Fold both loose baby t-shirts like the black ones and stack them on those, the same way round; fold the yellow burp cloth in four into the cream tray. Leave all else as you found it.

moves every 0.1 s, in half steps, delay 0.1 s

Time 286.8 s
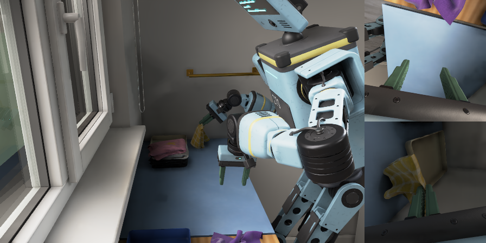C518 R518637665426566512434425498005e632621656 L535631493492597523400493497060e570571411

R476528498498500479500
R472528500500500478500
R472526500502500478500e438504522
R471524498500500478500e436502518
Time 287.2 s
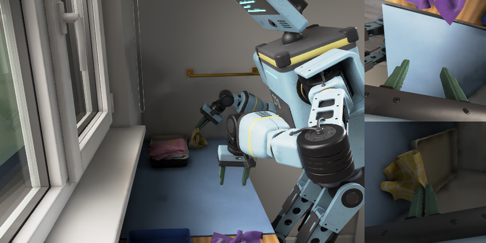C518 R512643665436576512423436497005e620622662 L535631493492597523400493497060e570571411

R470522499498500479500e438500517
R468520499501500480500
R468518499501500480500
R468516499499500481500
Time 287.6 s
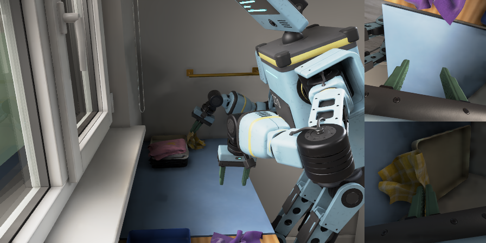C518 R505648665449585512414449497005e606621665 L535631493492597523400493497060e570571411

R467514498500500483500
R467512498501500485500
R466510500501500485500
R465510498501500485500
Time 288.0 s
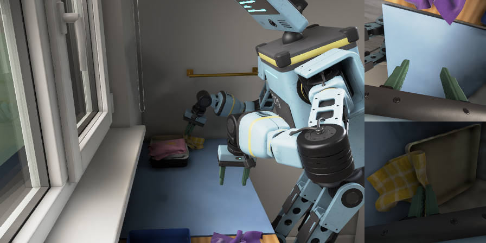C518 R498651665461591512408461497005e592620666 L535631493492597523400493497060e570571411

R465510498501500485500
R463508499499500487500
R465506498499500487500
R471506498500498489500
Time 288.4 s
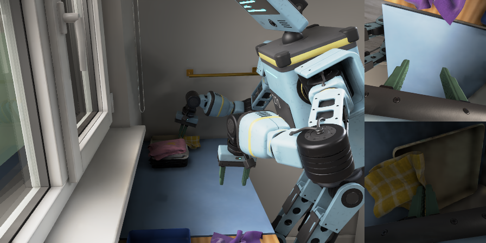C518 R490653665471595512404471497005e579618664 L535631493492597523400493497060e570571411

R478504500501498491500
R489500500500500496500
R497498499
hold
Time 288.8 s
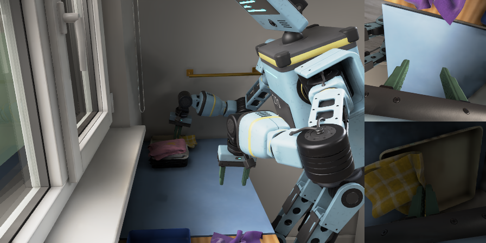C518 R486654665476596513403476497005e575617663 L535631493492597523400493497060e570571411

hold
hold
R494502500499500498500
R486504503500500496500
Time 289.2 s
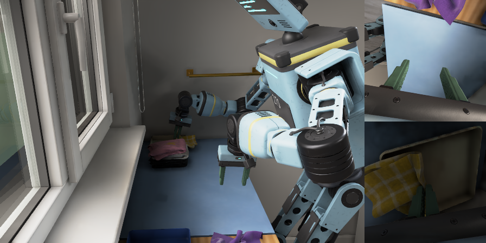C518 R486654665477596512403477497005e574617662 L535631493492597523400493497060e570571411

R480504503500500494500
R474504504502500493500
R472506504502500493500
R474508504501500491500
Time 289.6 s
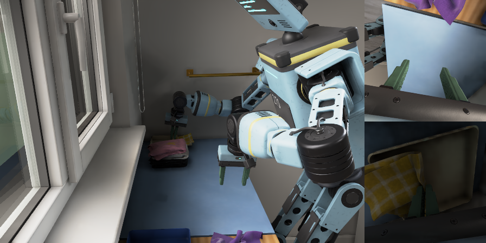C518 R481655665482597513402482497005e567615660 L535631493492597523400493497060e570571411

R473508502501500491500
R473508502501500491500
R473508502502500493500
R473508502500500494500
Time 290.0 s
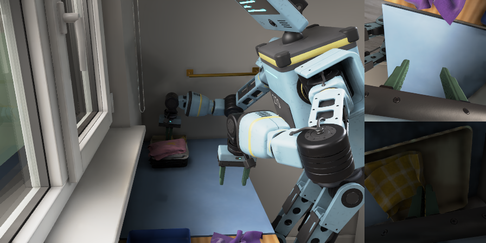C518 R475657666488598514401489497005e558611657 L535631493492597523400493497060e570571411

R475510501500500494500
R474512499502500493500
R474514499501500491500
R475514501499500492500
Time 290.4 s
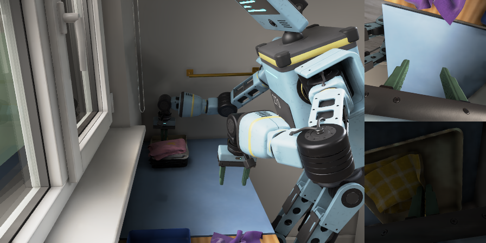C518 R469660666494599514400495497005e549607652 L535631493492597523400493497060e570571411

R481512501500500496500
R487508499501500497500
R494504500
hold
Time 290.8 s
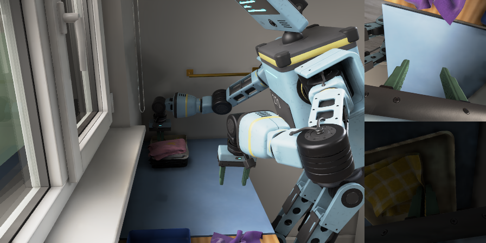C518 R466662666497599514400498497005e544603649 L535631493492597523400493497060e570571411

R500502500
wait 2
R500506500
R497512499500500500513
R493510498
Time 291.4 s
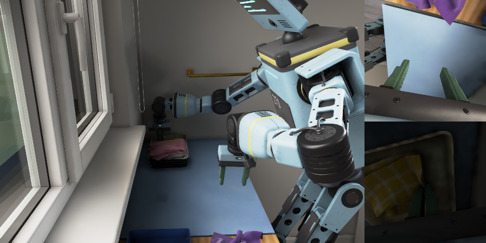C518 R465663666497599514400497497005e543603648 L535631493492597523400493497060e570571411

R491506499
R492498501
hold
hold
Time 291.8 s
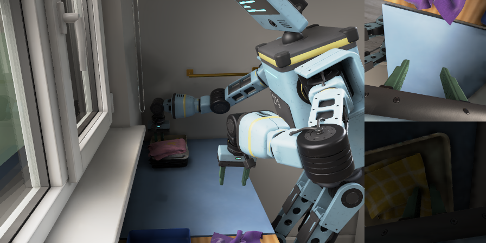C518 R464663666497599514400498497018e541602647 L535631493492597523400493497060e570571411

R494494500
R487488501
R489478500500500504500
R494470500499500509500
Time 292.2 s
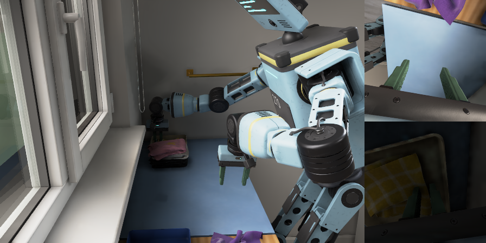C518 R462661666496599514400496497018e540601647 L535631493492597523400493497060e570571411

R498468501500502511500
R502466499502502512500
R506468498503500514500
R506466500501500515500
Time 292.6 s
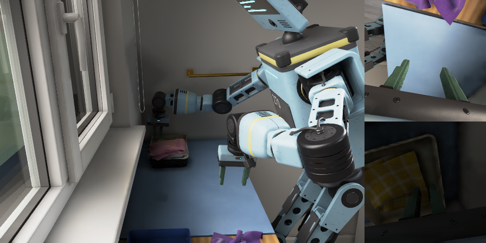C518 R462653666486598515401487497018e547605652 L535631493492597523400493497060e570571411

R508468499501500515500
R510468498501500515500
R512476498502500512500
R508482499501500508500e519514506
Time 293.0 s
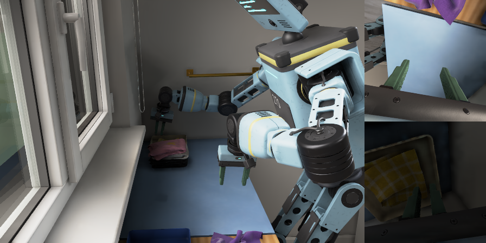C518 R465646665476596516403476497018e553608656 L535631493492597523400493497060e570571411

R504492499500500504500
hold
hold
hold
R502500499498508501500
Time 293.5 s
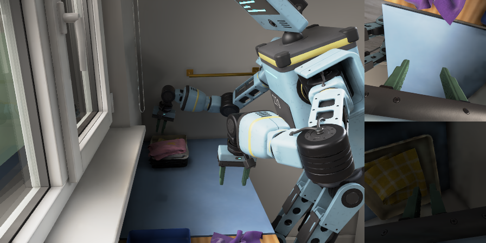C518 R465645665474595516403474497018e555609656 L535631493492597523400493497060e570571411

R504502499496514501504
R507504497494520502500
R509504496492528501507
R512504498490530502500
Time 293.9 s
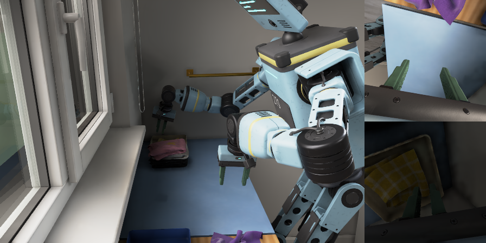C518 R466646665475596516404473510018e555611655 L535631493492597523400493497060e570571411

R513504499491530504509
R512506498492530501500
R510504498492530501503
R510504498493530503500
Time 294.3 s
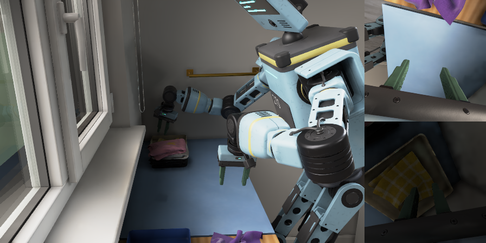C518 R469647664478596515410474534030e556613653 L535631493492597523400493497060e570571411

R513504499491530504503
R515506499490530502500
R515504499490530502500
R513504499493530503500
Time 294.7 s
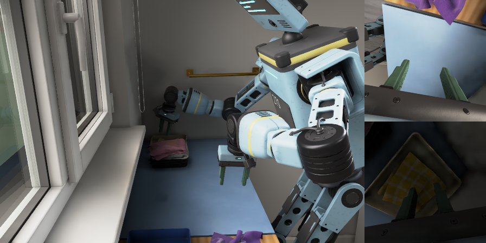C518 R472648664479597513421475556033e558615651 L535631493492597523400493497060e570571411

R513506501492530501505
R515506499490528502500
R515506499490528502500
R515506501489530500500
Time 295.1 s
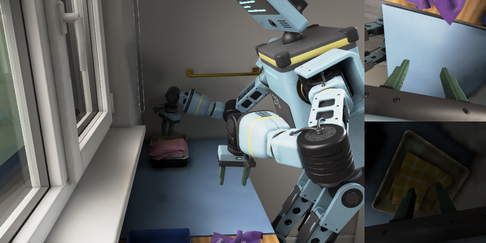C518 R475649664480597511436479574038e559618649 L535631493492597523400493497060e570571411

R516506502489530500505
R515506501489530500500
R516506502491530499503
R516506502491528499500
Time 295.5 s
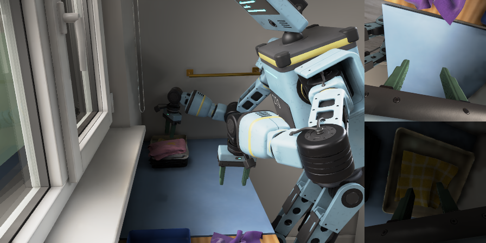C518 R478650665482598507455485588046e560620647 L535631493492597523400493497060e570571411

R518506502489528500500e506510483
R518506502489530500500
R517506504489530500505
R519508504489530500500
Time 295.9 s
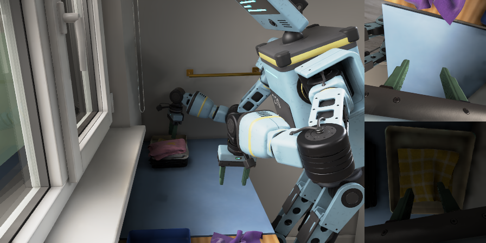C518 R482651665483599503476493597051e562622644 L535631493492597523400493497060e570571411

R519506504492528501500
R514504503494522500500
R509502501494516500500
R504502500
